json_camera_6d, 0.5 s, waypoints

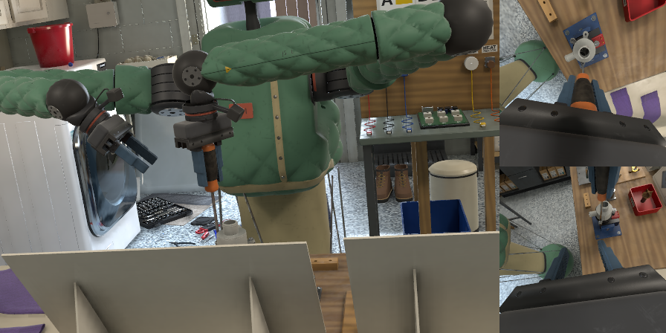R -217 -9 1416, 78 62 7, -14 28 -95, 55. L -78 22 1332, 12 96 26, -74 26 -62, 29. Camera 584, -12 -96 -27
{"right": {"position": [-0.217, -0.009, 1.416], "rotation": [0.611, -0.730, -0.308, -0.143, 0.281, -0.949], "gripper": 0.055}, "left": {"position": [-0.078, 0.022, 1.332], "rotation": [0.664, 0.121, -0.738, -0.738, 0.260, -0.622], "gripper": 0.029}}

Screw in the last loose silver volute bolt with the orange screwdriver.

{"right": {"position": [-0.217, -0.009, 1.415], "rotation": [0.610, -0.730, -0.307, -0.142, 0.281, -0.949], "gripper": 0.055}, "left": {"position": [-0.078, 0.026, 1.333], "rotation": [0.862, 0.030, -0.505, -0.492, 0.289, -0.821], "gripper": 0.000}}
